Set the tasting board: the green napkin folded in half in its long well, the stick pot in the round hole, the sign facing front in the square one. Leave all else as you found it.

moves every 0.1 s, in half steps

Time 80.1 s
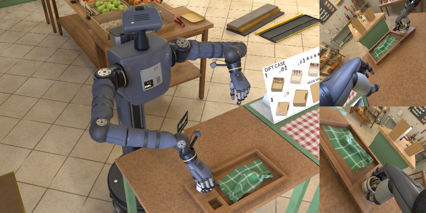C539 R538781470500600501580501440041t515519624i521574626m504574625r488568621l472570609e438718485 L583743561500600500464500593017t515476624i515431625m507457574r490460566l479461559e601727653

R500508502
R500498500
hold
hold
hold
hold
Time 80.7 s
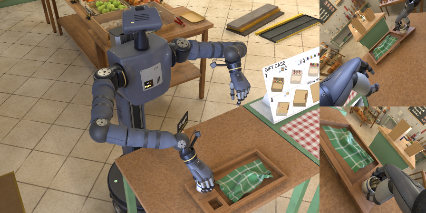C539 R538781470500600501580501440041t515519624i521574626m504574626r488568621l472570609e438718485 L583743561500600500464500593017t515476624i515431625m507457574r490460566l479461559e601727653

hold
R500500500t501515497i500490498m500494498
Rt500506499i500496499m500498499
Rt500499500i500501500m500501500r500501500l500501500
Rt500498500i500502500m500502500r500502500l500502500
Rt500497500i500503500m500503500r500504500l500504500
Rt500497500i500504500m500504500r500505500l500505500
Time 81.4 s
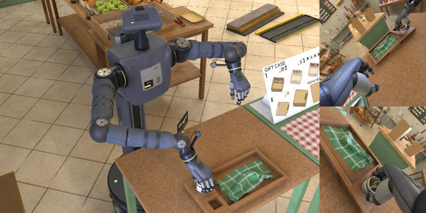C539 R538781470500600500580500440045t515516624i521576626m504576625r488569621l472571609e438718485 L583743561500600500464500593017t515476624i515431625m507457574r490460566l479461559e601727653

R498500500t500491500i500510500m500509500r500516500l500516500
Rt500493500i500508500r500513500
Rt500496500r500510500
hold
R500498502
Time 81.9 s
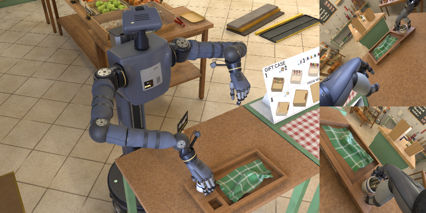C539 R537781470500600500580500440062t515508624i521585626m504585625r488585622l472588609e438718485 L583743561500600500464500593017t515476624i515431625m507457574r490460566l479461559e601727653

R500478502l501500500
R500454500
R500428502
R497412510t500504500i500497500m500497500r500497500l500497500
R494406530500498500500t500513500i500489500m500488500r500488500l500489500e486450503
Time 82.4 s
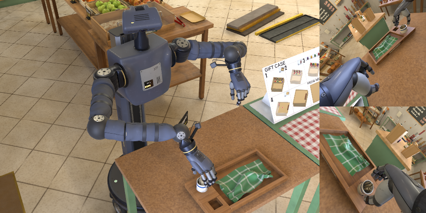C539 R537767471500600500580500440061t515509624i521585626m504585625r488585622l473587609e437713485 L583743561500600500464500593017t515476624i515431625m507457574r490460566l479461559e601727653

R489414555500494500500i500488500l500489500
R484422573498492500500t500511500i500488500m500488500r500488500l500490500
R481432581498490498500t501502500i500498500m500499500r500495500
R481444589500490498500t500499500i500497500m500498500l500499500
R480456597500488500500t500502500i500498500m500498500r500499500l500498500
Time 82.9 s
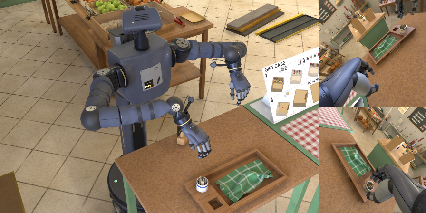C539 R533747489502600499584498446037t515521624i521572626m504573625r488571622l473574610e432703486 L583743561500600500464500593017t515476624i515431625m507457574r490460566l479461559e601727653

R479474603500488500500t500506499i499494499m500496499e496476504
R477488604500488500500t500502500i500498500m500498500e502478504
R477496606500488500500t500503500i500498500m500499500e508482503
R477500606500488498500t501508499i500496499m500497500e516486503
R477502606500488498500t500500501i500501500m501500500e524484504
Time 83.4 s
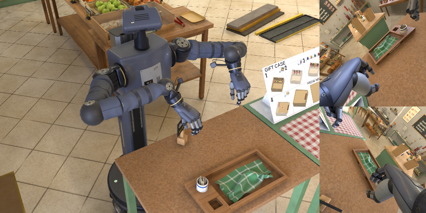C539 R527744517503600498589496455026t515527624i521567625m504569625r488570622l472572610e433697487 L583743561500600500464500593017t515476624i515431625m507457574r490460566l479461559e601727653

R477502606500486500500m500501500e534480507
R480502601500488500500
R482502591500490500500t500498500
R486502571500492500500
R488502551502494500500
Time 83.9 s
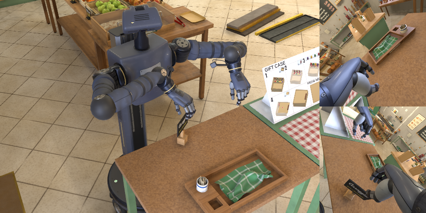C539 R521744542504600498593495465030t515524625i521569625m504570625r488570622l472572610e444693490 L583743561500600500464500593017t515476624i515431625m507457574r490460566l479461559e601727653

R492500525502496500500
R497500508
hold
hold
R500518498
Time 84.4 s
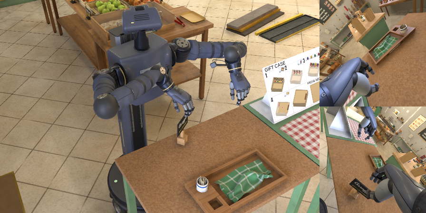C539 R520744545504600498594495466030t515524625i521569625m504570625r488570622l472572610e445692490 L583743561500600500464500593017t515476624i515431625m507457574r490460566l479461559e601727653

R500536498
R500552498500498500500
R500556498
R500550500e508526495
R500538500
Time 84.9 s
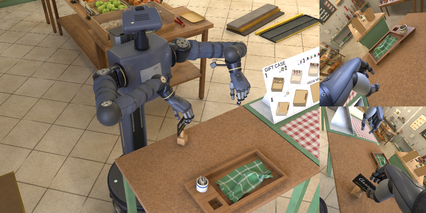C539 R521757545504600499594496467030t515524625i521569625m504570625r488570622l472572610e448700488 L583743561500600500464500593017t515476624i515431625m507457574r490460566l479461559e601727653

R500520500
hold
hold
Rt500505500i500496500m500496500r500496500l500496500
Rt500506500i500495500m500495500r500495500l500495500
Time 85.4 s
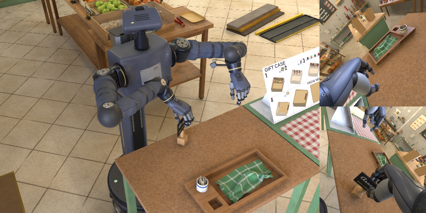C539 R521759545504600498594496467028t515525625i521568625m504569625r488569622l472571610e448701488 L583743561500600500464500593017t515476624i515431625m507457574r490460566l479461559e601727653

Rt500506500i500495500m500495500r500495500l500495500
Rt500505500i500494500m500495500r500495500l500494500
Rt500505500i500495500m500495500r500495500l500494500
Rt500505500i500494500m500495500r500495500l500494500
Rt500505500i500494500m500495500r500495500l500494500
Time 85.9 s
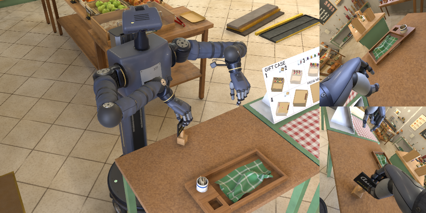C539 R521759545504600498594495467010t515535625i521559626m504560625r488560622l472561610e448701488 L583743561500600500464500593017t515476624i515431625m507457574r490460566l479461559e601727653

Rt500505500i500494500m500495500r500495500l500494500
Rt500505500i500494500m500495500r500495500l500494500
Rt500502500m500495500r500495500l500495499
Rt500500499i500499499m500495500r500495500
Rt500507498i499495498m500499499r500493500l501496500
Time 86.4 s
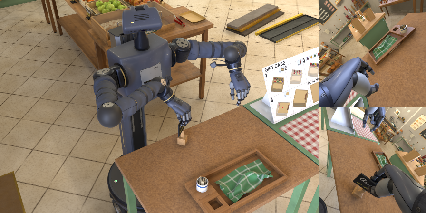C539 R521759545504600498594495467003t515536625i521554626m504553626r488552622l472553609e448701488 L583743561500600500464500593017t515476624i515431625m507457574r490460566l479461559e601727653

Rt501514495i499493497m501499498
Rt502519494i499491497
Ri499490497m500498499r500497498
Rt501516494r500496498
Ri499488496
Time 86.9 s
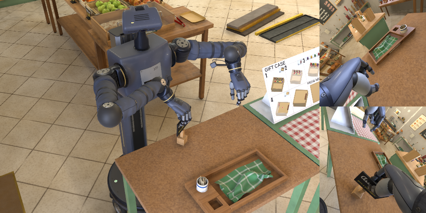C539 R521759545504600498594495467000t516539625i520555627m504553625r487549622l473550610e448701488 L583743561500600500464500593017t515476624i515431625m507457574r490460566l479461559e601727653

hold
hold
R500476500
R500448500
R500420500
R500406496500502500500
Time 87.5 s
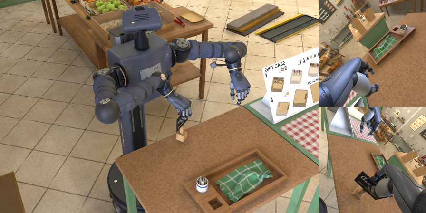C539 R521749545504600499594495467000t515538625i520554626m504553624r487549622l473550610e446696489 L583743561500600500464500593017t515476624i515431625m507457574r490460566l479461559e601727653

R508410473500504500500e469452511
R517430445500508500500
R523460418500514500500t500515495m501500500r501498499
R529486398500516500500
R531500392500516500500
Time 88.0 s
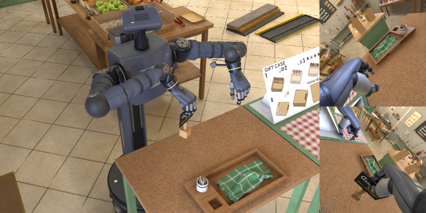C539 R525734532504600498591495460000t515538625i520554626m504553625r487549622l473550609e437691489 L583743561500600500464500593017t515476624i515431625m507457574r490460566l479461559e601727653

R531502392500516500500e481520492
R531500392500518498500e488512497
R531498394498518498500e496510498
R531500394498518500500e504512496
R531500392498516500500e512510497
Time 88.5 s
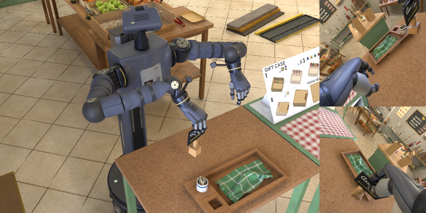C539 R534734500504600498583496445000t515538625i520554626m505553625r487549622l473550610e435695488 L583743561500600500464500593017t515476624i515431625m507457574r490460566l479461559e601727653

R531500392500516498500e516512497
R531500394500518498500e522508500
R531500394498518498500e530508501
R533498396498518500500e538504503
R531498398498516500500
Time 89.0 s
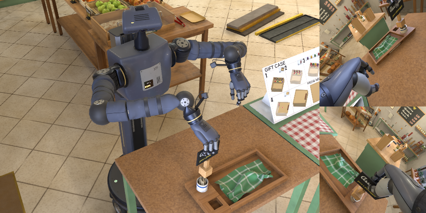C539 R543735471504600498573496432000t515538625i520554626m505553625r487549622l473550610e442698488 L583743561500600500464500593017t515476624i515431625m507457574r490460566l479461559e601727653

R530500402498516498500
R527508416498514498500
R522520434498510498500m499500500r501496498
R514538457498506500500
R508554479500504500500e510522499
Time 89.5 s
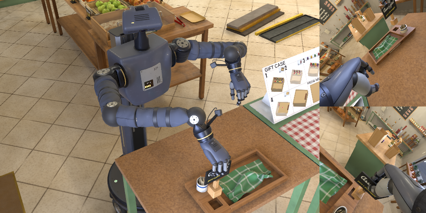C539 R549739451504600497566495425001t515538625i520554626m504553625r488549622l473550610e453702489 L583743561500600500464500593017t515476624i515431625m507457574r490460566l479461559e601727653

R502556494t499515494m500497498r500497499e502522496
R500546500e498518496
R500524502498500498500
R500508502m500499500
hold
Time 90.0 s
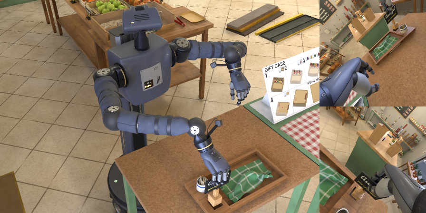C539 R549749450504600497565495424000t515538624i520554626m504553624r487549622l473550610e452706488 L583743561500600500464500593017t515476624i515431625m507457574r490460566l479461559e601727653

hold
hold
R502502500
R502506500498500498500
R502510500
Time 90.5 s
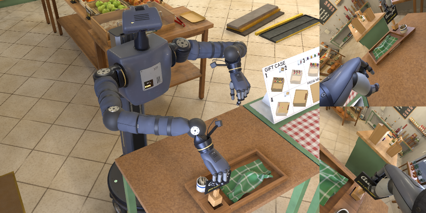C539 R550750450505600496565494424000t515538624i520554626m504553624r487549622l473550610e452706488 L583743561500600500464500593017t515476624i515431625m507457574r490460566l479461559e601727653

R500512500498498498500
R500512500500498498500
R500512500500500498500
R500510500
R500510500
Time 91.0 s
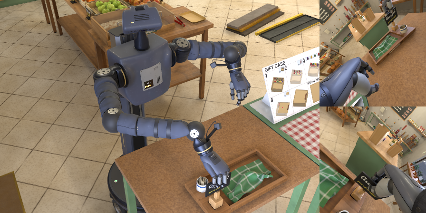C539 R550753450506600496565493425000t515538624i520554626m504553624r487549622l473550610e452708488 L583743561500600500464500593017t515476624i515431625m507457574r490460566l479461559e601727653

R500510500
R500510500
R500510500
R498510500
R498512502
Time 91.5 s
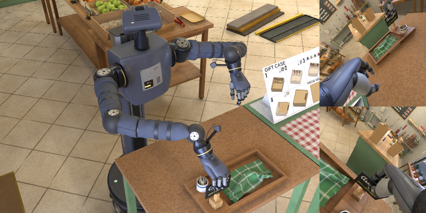C539 R550756450506600496565493425000t515538624i520554626m504553624r487549622l473550610e452710488 L583743561500600500464500593017t515476624i515431625m507457574r490460566l479461559e601727653

R500512500
R500508500
R500506500
hold
hold
R500500500
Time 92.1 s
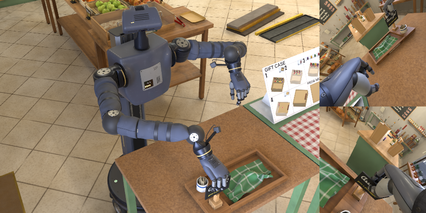C539 R550757450507600495565492425000t515538624i520554626m504553624r487549622l473550610e451710488 L583743561500600500464500593017t515476624i515431625m507457574r490460566l479461559e601727653

hold
hold
hold
R500500500t499515495i500488495r501496498
hold
hold
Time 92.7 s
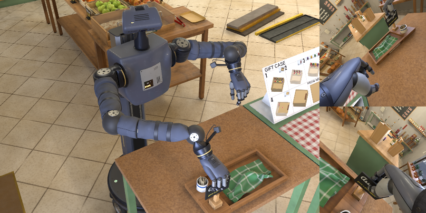C539 R550757450506600496565492425000t515538625i521554626m504553624r487548622l473550610e452710488 L583743561500600500464500593017t515476624i515431625m507457574r490460566l479461559e601727653

Ri499490496
Rt499512496i499493497r501497499
Rt500504499i500497499m501500500r500499500
Rt500499500i501500500m500501500r500501500l500501500
Rt500498500i500502500m500502500r500503500l500503500
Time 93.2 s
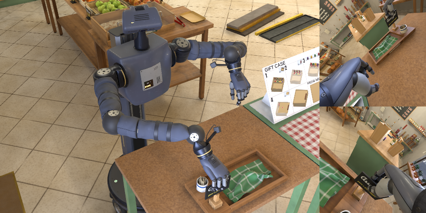C539 R550757450506600496565493425001t515537625i521554626m504553624r487549622l473550610e452710488 L583743561500600500464500593017t515476624i515431625m507457574r490460566l479461559e601727653

Rt500497500i500503500m499504500r500503499l500504500
Rt500496500i500504500m500505500r500504500l500505500
Rt500492499i500509499m500509500r500515500l500511500
Rt500495500m500508501
Rt500497500r501509500
